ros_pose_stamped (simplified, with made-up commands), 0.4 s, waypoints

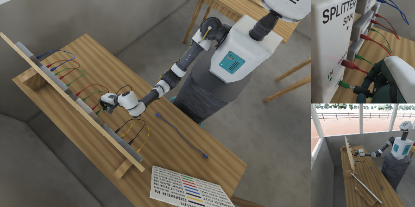R 615 -380 169, 39 -7 -92, 2 -100 9, 3, tips 19 33 107, 18 57 108, 6 45 63, -10 43 56, -22 42 51. Base. Camera 705 -25 1009, -35 -18 -92, -66 75 11
pose: {position: {x: 0.6150, y: -0.3803, z: 0.1686}, orientation: {x: 0.979, y: 0.016, z: 0.199, w: 0.041}}
gripper: {position: 0.0027}
thumb: {thumb_x: 0.0186, thumb_y: 0.0332, thumb_z: 0.1067}
index: {index_x: 0.0184, index_y: 0.0570, index_z: 0.1079}
middle: {middle_x: 0.0065, middle_y: 0.0450, middle_z: 0.0634}
ring: {ring_x: -0.0098, ring_y: 0.0425, ring_z: 0.0561}
little: {little_x: -0.0220, little_y: 0.0416, little_z: 0.0512}
base: {forward: 0.0000, left: 0.0000, turn_left: 0.000}

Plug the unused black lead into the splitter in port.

pose: {position: {x: 0.6465, y: -0.3790, z: 0.1688}, orientation: {x: 0.979, y: 0.016, z: 0.198, w: 0.041}}
gripper: {position: 0.0000}
thumb: {thumb_x: 0.0188, thumb_y: 0.0382, thumb_z: 0.1047}
index: {index_x: 0.0191, index_y: 0.0512, index_z: 0.1049}
middle: {middle_x: 0.0065, middle_y: 0.0448, middle_z: 0.0628}
ring: {ring_x: -0.0099, ring_y: 0.0424, ring_z: 0.0560}
little: {little_x: -0.0216, little_y: 0.0414, little_z: 0.0511}
base: {forward: 0.0001, left: 0.0002, turn_left: 0.000}
